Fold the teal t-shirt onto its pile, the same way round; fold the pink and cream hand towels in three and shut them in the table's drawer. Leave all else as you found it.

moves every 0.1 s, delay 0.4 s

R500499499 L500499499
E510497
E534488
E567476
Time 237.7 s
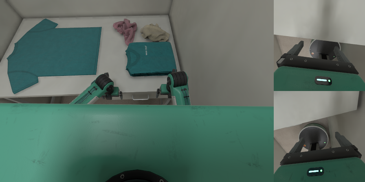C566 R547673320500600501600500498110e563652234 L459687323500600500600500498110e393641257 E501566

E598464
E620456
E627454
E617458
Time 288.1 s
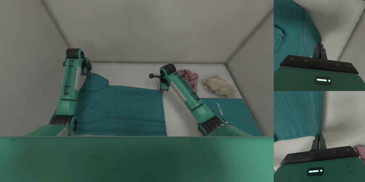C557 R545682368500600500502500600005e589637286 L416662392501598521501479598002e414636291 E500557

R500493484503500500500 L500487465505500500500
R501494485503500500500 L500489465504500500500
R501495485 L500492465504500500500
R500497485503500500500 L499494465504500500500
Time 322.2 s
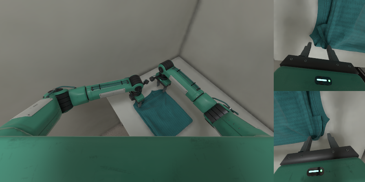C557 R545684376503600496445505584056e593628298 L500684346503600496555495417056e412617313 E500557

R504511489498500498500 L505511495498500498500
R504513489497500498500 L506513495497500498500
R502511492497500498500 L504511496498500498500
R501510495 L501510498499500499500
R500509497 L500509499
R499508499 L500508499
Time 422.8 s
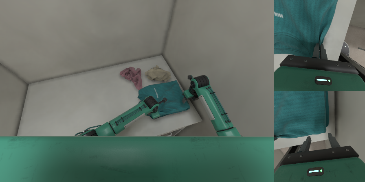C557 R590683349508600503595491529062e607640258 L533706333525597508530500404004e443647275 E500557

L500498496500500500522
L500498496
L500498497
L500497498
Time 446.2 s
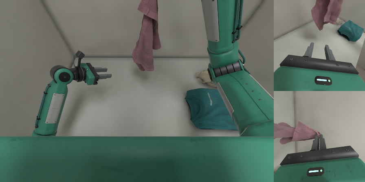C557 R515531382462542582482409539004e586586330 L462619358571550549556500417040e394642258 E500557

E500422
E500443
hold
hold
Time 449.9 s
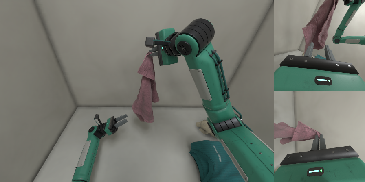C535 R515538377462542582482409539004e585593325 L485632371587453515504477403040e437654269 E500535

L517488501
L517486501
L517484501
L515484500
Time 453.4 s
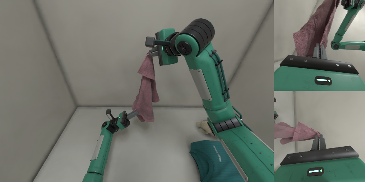C535 R515538377462542582482409539004e585593325 L501622374583445511499478402003e449651274 E500535

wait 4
R499509503499500501500 L496488492493500500500
R499520508497500502500e498516494 L493478485485500500500
R499523508496500502500e498518493 L491475481482499500500e489512470
R499521508496500502500e499515494 L491476482481499499500e486510473
R500520508496501502500 L492477484482500499500e486507478
R500520509495501502500 L492477485482500499500
R500520508495500502500 L492477486482500500500
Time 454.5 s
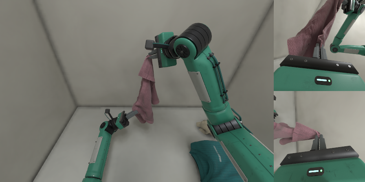C535 R515543379461544581484410541004e585596323 L500617371583447517499467406003e447654268 E500535

R499519507495500502500 L492477486481500500500
R499517506496500502500 L493477487481501500500
R499516506496500502500 L492478487482500499500
R500515506495500502500 L493479488482500499500
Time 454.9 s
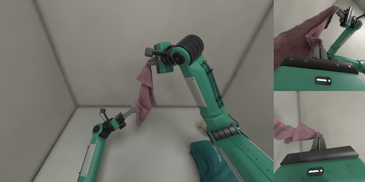C535 R515552384460549578486413547004e585602321 L497607365583454532499443418003e441658258 E500535

R500514505495501502500 L494479489482500500500
R500513504495501502500 L494478490482501500500
R500512504495500502500 L494479491481501499500
R500511503495500502500 L494480492481500499500
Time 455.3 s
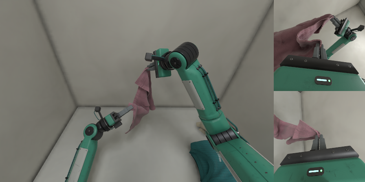C535 R515560387459552575488416552004e585606319 L494599360583464542500424435003e429658254 E500535

R501510502495500502500 L494480493482500500500
R501509502496500502500 L495480494481500500500
R500508502496500502500 L495480496481500499500
R500507502495501502500e494504500 L495480497481500499500
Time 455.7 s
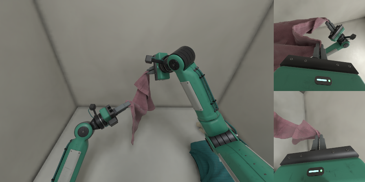C535 R515566390458557571491420559004e585609318 L491590356583476550500409458003e418656257 E500535

R500506501495500502510 L495480498481500500500
R500505500494499504500 L495480499482498499500
R502503499493498505520 L495479500482496497500
R504503499493498506500 L495478501481495496500
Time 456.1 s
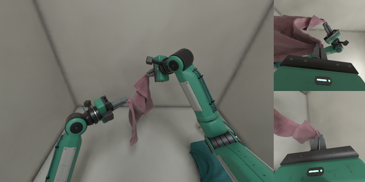C535 R515572392456560566493424565004e584610317 L488581353583493555500401488003e418654265 E500535

R504502498493498507514 L495476503481495496500
R505503498493498507500 L494476504481495497500
R506503498493498506500 L494476505482495497500
R510504496493499507500 L494476505482495497500
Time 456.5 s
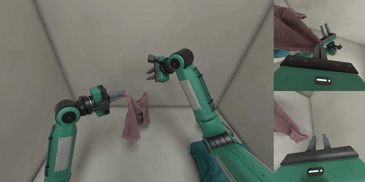C535 R515574392451564560497430571027e583611317 L486572353581507558498401516003e421648279 E500535

R514505494494500508500 L495476505482495497500
R520506492494500508500 L496477505482494496500
R525508490493501508500 L497478504481494496500e501468529
R528509487493501509500 L497481504481495497500e484466525
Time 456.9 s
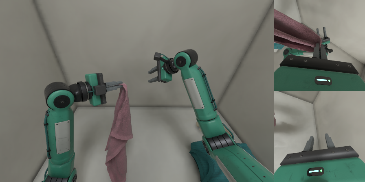C535 R517576392443564551501438578041e583613316 L484562356578520560491410542003e424638296 E500535

R528510486494500509500 L495483504482495497500e475466522
R525512485494500508500 L495486503482495496500e486472518
R522513484493500508500 L496489501482495496500e491475514
R517514484493500508500 L499492500482495497500e489476511
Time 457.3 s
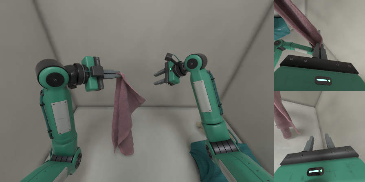C535 R525579389436562545508447584041e586617311 L482553358574533559482426565003e426625310 E500535

R510514484494501508500 L499495499483495497500e487480508
R504516483493501510500e493521482 L498497499489497498500e491488504
R499518484493502511500
R497521483493502511500
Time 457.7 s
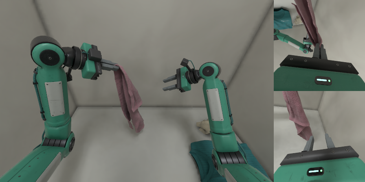C535 R537584383428557540515457589041e591625303 L480547360572545553474447581003e419611318 E500535

R498524482493502511500 L500499498500500499500
R498526481493502511500
R498529481493502511500
R497531480493502511500e484524465
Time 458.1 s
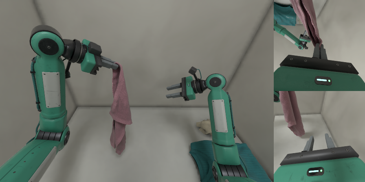C535 R540591377421550536521467592041e589634295 L480546361570552548469462587003e415605321 E500535

R497533479493502511500e482523463
R496535478493502511500
R496534480494502511500
R497521486496501507500
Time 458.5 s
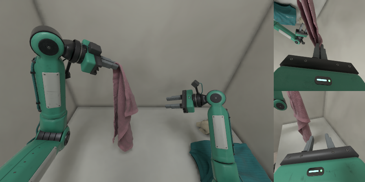C535 R539604369414539534530483594041e586645281 L480546360571552548468462587003e415606321 E500535

hold
hold
hold
hold
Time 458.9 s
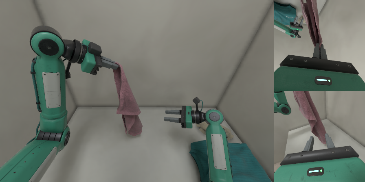C535 R537619361410527533534498594041e578654264 L480546361571552548468462587003e415606321 E500535

hold
L499499497
hold
L500499498
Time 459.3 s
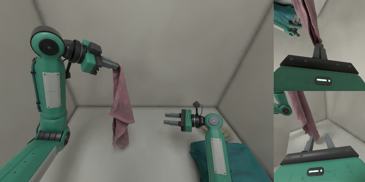C535 R537621360409526533535500594041e578655262 L480546361571552548468462587003e415606321 E500535

hold
hold
hold
hold
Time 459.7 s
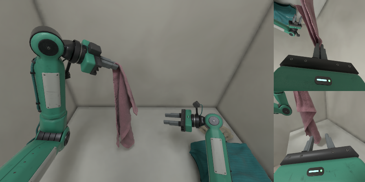C535 R537621360409526533534500594041e578655262 L480546360571552548468462587003e415606321 E500535

hold
hold
hold
hold
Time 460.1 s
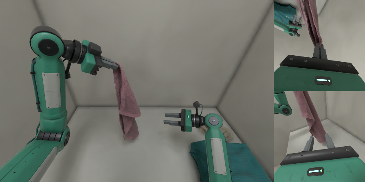C535 R537621360409526533534500594041e578655262 L480546360571552548468462587003e415606321 E500535

hold
hold
hold
hold
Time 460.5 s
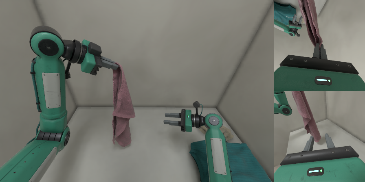C535 R537621360409526533534500594041e578655262 L480546360571552548468462587003e415606321 E500535

hold
hold
hold
hold
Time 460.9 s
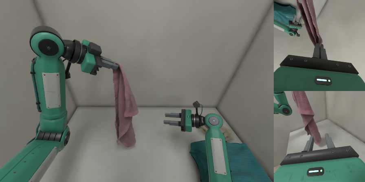C535 R537621360409526533534500594041e578655262 L480546360571552548468462587003e415606321 E500535

hold
hold
hold
hold
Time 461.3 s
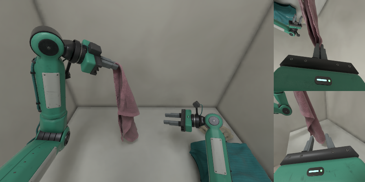C535 R537621360409526533534500594041e578655262 L480546360571552548468462587003e415606321 E500535

hold
hold
hold
hold
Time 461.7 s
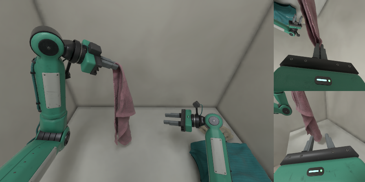C535 R537621360409526533534500594041e578655262 L480546360571552548468462587003e415606321 E500535

hold
hold
hold
hold
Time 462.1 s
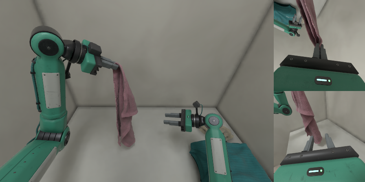C535 R537621360409526533534500594041e578655262 L480546360571552548468462587003e415606321 E500535

hold
hold
hold
hold
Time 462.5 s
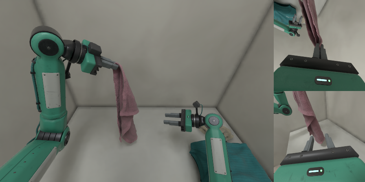C535 R537621360409526533534500594041e578655262 L480546360571552548468462587003e415606321 E500535

hold
hold
hold
hold
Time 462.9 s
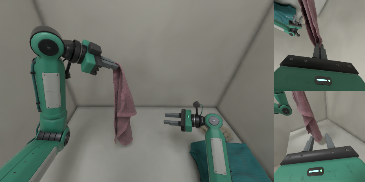C535 R537621360409526533534500594041e578655262 L480546360571552548468462587003e415606321 E500535

hold
hold
hold
hold
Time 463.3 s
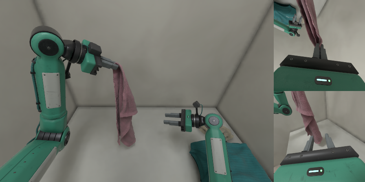C535 R537621360409526533534500594041e578655262 L480546360571552548468462587003e415606321 E500535

hold
hold
hold
hold
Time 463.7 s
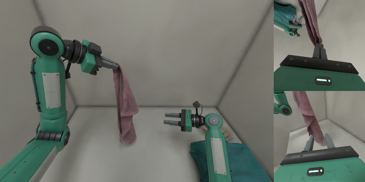C535 R537621360409526533534500594041e578655262 L480546360571552548468462587003e415606321 E500535

hold
hold
hold
hold
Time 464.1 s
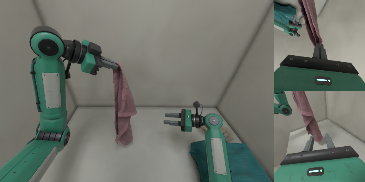C535 R537621360409526533534500594041e578655262 L480546360571552548468462587003e415606321 E500535

hold
hold
hold
hold
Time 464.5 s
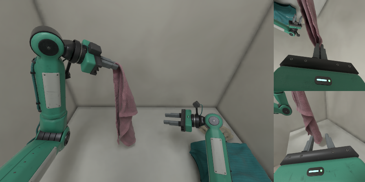C535 R537621360409526533534500594041e578655262 L480546360571552548468462587003e415606321 E500535

hold
hold
hold
hold
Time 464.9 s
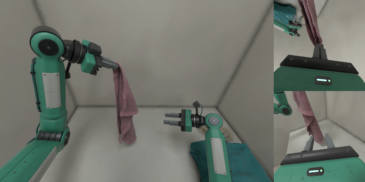C535 R537621360409526533534500594041e578655262 L480546360571552548468462587003e415606321 E500535

hold
hold
hold
hold
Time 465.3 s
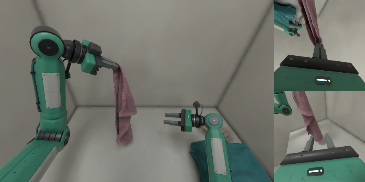C535 R537621360409526533534500594041e578655262 L480546360571552548468462587003e415606321 E500535

hold
hold
hold
hold
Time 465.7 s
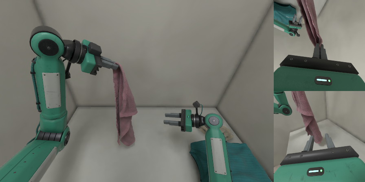C535 R537621360409526533534500594041e578655262 L480546360571552548468462587003e415606321 E500535

hold
hold
hold
hold
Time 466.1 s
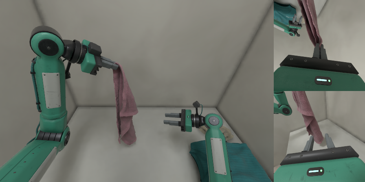C535 R537621360409526533534500594041e578655262 L480546360571552548468462587003e415606321 E500535

hold
hold
hold
hold
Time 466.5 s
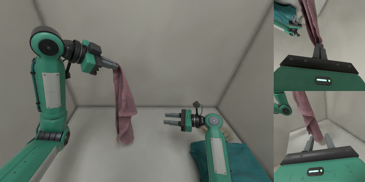C535 R537621360409526533534500594041e578655262 L480546360571552548468462587003e415606321 E500535

hold
hold
hold
hold
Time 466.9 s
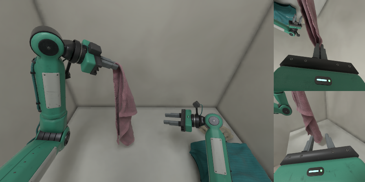C535 R537621360409526533534500594041e578655262 L480546360571552548468462587003e415606321 E500535

hold
hold
hold
hold
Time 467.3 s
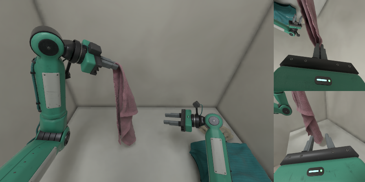C535 R537621360409526533534500594041e578655262 L480546360571552548468462587003e415606321 E500535

hold
hold
hold
hold
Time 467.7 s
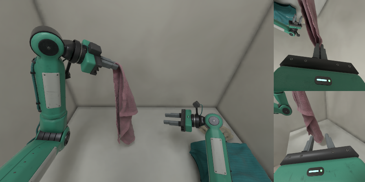C535 R537621360409526533534500594041e578655262 L480546360571552548468462587003e415606321 E500535

hold
hold
hold
hold
